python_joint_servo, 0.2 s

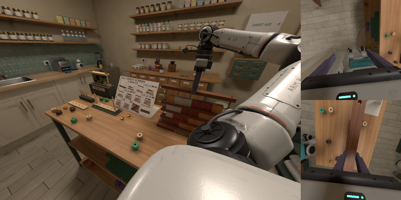R joints 52 136 -49 90 -62 101 -34, 128 -642 309, 3 0 -100, 0 -100 0, 37. L joints 162 10 -126 68 -22 107 -135, 363 84 492, 0 0 -100, 0 -100 0, 128. Torso joints 391. Base. Head -63 29. Camera 112 -81 527, 40 -78 -48, -89 -45 0
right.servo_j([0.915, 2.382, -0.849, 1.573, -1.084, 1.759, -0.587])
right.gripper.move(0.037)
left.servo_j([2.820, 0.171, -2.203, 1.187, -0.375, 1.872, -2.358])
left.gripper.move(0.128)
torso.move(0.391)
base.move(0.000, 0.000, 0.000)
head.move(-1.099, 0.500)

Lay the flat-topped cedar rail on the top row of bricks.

right.servo_j([0.920, 2.389, -0.851, 1.576, -1.083, 1.762, -0.591])
right.gripper.move(0.000)
